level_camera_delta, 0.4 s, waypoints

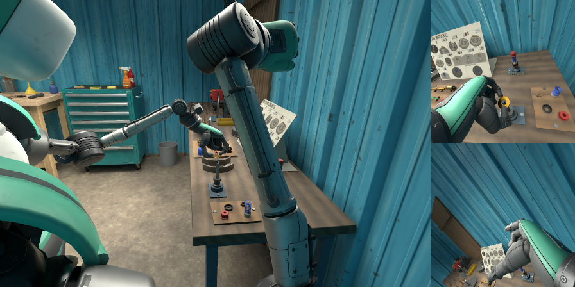R 89 -23 484, -8 17 98, 97 -21 11, 72, tips 15 -12 123, 15 106 124, 6 43 74, -10 40 66, -21 39 59. L 9 331 750, 17 94 -30, -85 -1 -53, 13, tips 17 -27 106, 17 -66 108, 6 -44 67, -10 -41 60, -21 -41 54. Camera 475, 1 35 94, 100 -2 0

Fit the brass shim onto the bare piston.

R500500500500500500499t500500500i500500500m500500500r500500500l500500500 L504512505500500500497t500498499i501503499m500500500r500500499l500500499
